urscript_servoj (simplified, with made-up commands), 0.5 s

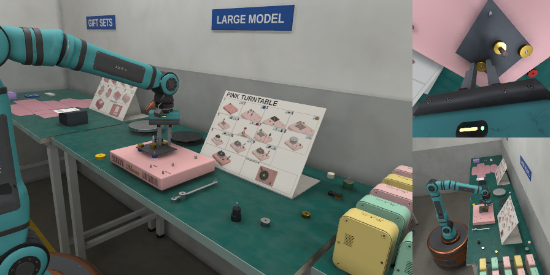R joints -43 -5 113 0 71 -53, 448 361 81, 0 0 -100, -99 -10 0, 22. Base. Camera 579 -756 460, 2 95 -30, 100 -1 3
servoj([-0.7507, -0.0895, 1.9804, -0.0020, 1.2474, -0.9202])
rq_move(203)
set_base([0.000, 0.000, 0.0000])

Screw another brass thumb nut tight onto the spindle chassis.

servoj([-0.7529, -0.0887, 1.9794, -0.0058, 1.2506, 0.2850])
rq_move(254)
